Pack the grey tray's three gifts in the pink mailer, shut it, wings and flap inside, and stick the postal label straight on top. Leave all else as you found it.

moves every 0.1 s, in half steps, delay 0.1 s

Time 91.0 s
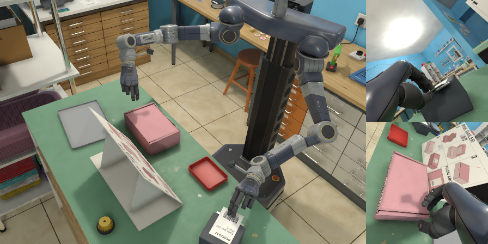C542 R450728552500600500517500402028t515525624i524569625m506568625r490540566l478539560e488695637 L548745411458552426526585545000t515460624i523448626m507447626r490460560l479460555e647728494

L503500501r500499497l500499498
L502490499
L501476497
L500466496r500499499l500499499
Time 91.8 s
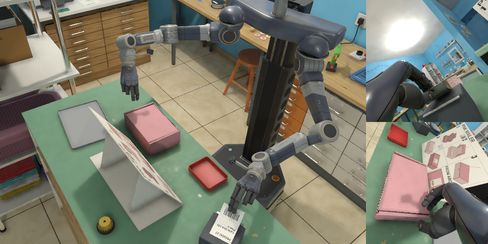C542 R450728552500600500517500402028t515525624i524569625m506568625r490540566l478539560e488695637 L547735409457550425525586544000t515459624i523449625m507449625r490458557l478458551e648725492

L498450497486500508500
L502442499484500509500
L500434509481500511500
L491444533483502510500
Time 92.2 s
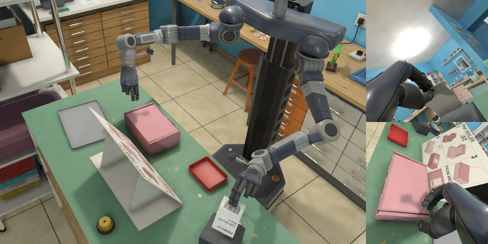C542 R450728552500600500517500402028t515525624i524569625m506568625r490540566l478539560e488695637 L547723408454539420520592534000t515459624i523449625m507449625r490458556l478458551e647723490

L475462558487506510500e495504503
L460486580494508506500e490512506
L447502597497510502500e482522513
L442510604498512501500e476526514
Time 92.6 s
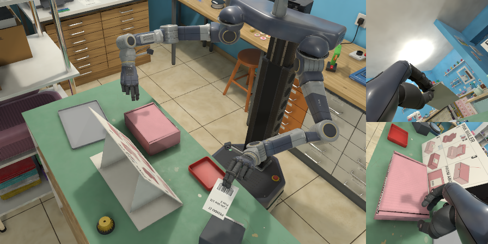C542 R451728552500600500517500402028t515525624i524569625m506568625r490540566l478539560e488695637 L540717422449531420516595526000t515459624i523449625m507449625r490458556l478458551e647724491

L442508604498512501500e471522514
L444508603498512501500e466520513
L443508606498512501500e461518513
L442510604500512500500e457516513
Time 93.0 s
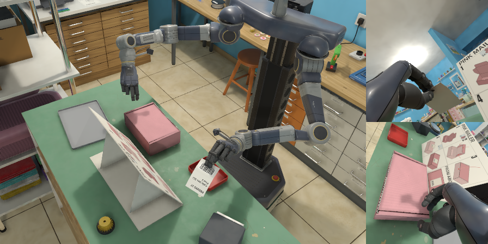C542 R450728552500600500517500402028t515525624i524569625m506568625r490540566l478539560e488695637 L528718442442529424517596524000t515459624i523449625m507449625r490458556l478458551e641730494

L444508603500512500500e452514513
L444510603498510501500e448512514
L444510603499510503500e444510516
L444510603499512503500e441508517
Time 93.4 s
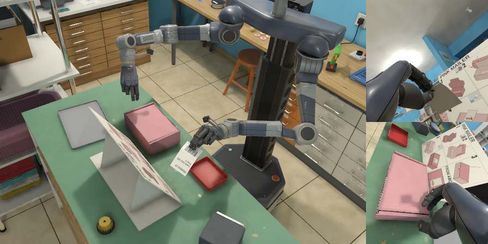C542 R450729552500600500517500402028t515525624i524569625m506568625r490540566l478539560e488695637 L514721468436529429519596521000t515459624i523449625m507449625r490458556l478458551e632733497

L444508603498512501500e440506520
L444506603498512501500e437504522
L444508601498512501500e434500526
L444508603500512500500e432498530
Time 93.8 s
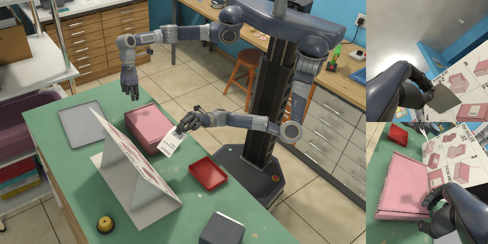C542 R450729552500600500517500402028t515525624i524569625m506568625r490540566l478539560e488695637 L500723491429527435520596519000t515459624i523449625m507449625r490458556l478458551e619735502

L444508603500512500500e429494533
L445508602498512501500e429492538
L444508601499512503500e430488542
L447506597499510503500e432486546
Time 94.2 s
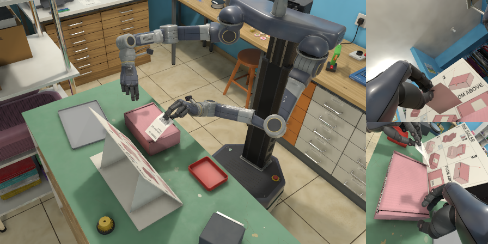C542 R450728552500600500517500402028t515525624i524569625m506568625r490540566l478539560e488695637 L489725511424527440521596517000t515459624i523449625m507449625r490458556l478458551e604734509

L452506589500510500500
L465504568500508500500
L478504547500506500500
L492500523
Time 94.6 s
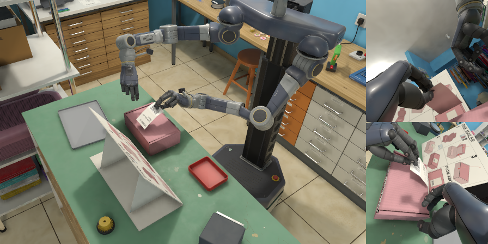C542 R450729552500600500517500402028t515525624i524569625m506568625r490540566l478539560e488695637 L478727531420526446521597515000t515459624i523449625m507449625r490458556l478458551e591731519

hold
hold
L502498499
hold
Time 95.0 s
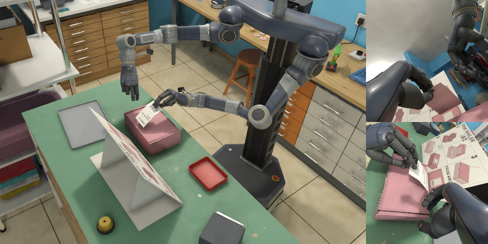C542 R450728552500600500517500402028t515525624i524569625m506568625r490540566l478539560e488695637 L477727533420526447522596515000t515459624i523449625m507449625r490458556l478458551e590731521

L503500501
L499512498
R505498497 L496524498500498500500
R513502483500498500500 L496530498
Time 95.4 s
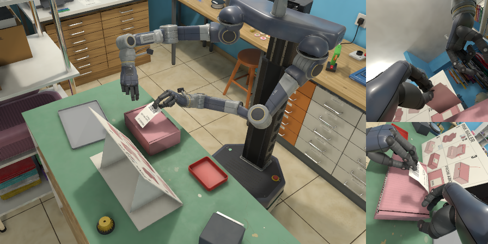C542 R450728552500600500517500402028t515525624i524569625m506568625r490540566l478539560e488695637 L476728532420526447522596515000t515459624i523449625m507449625r490458556l478458551e590731521

R521508465500496500500 L500530500502498496500
R529512446500494500500 L506526503505500493500
R536514434501492502500 L512520505507500489500
R540516429501492502500e498500448 L512520505510500485500
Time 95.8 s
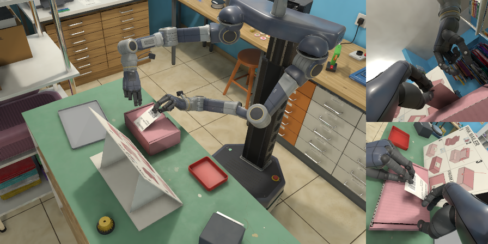C542 R455731543500600500521500402028t515525624i524569625m506568625r490540566l478539560e488696632 L476735533421531447525595517000t515459624i523449625m507449625r490458556l478458551e589732524

R539516432498492501500e499498450 L509518504512500484500
R536518443498494501500 L506516503512500481500
R533522456500494500500 L504514502512500481500
R530526472 L503510501512500484500
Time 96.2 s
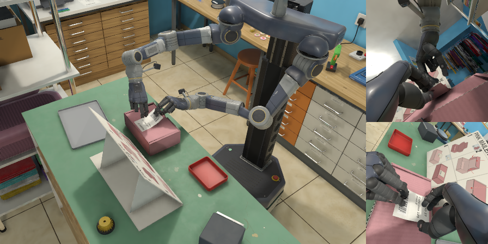C542 R461734530500600500526500403028t515525624i524569625m506568625r490540566l478539560e487696622 L477740533425543449536590524000t515459624i523449625m507449625r490458556l478458551e591734523

R525528483 L500506500509500488500
R523528492
R520526495
R512514498
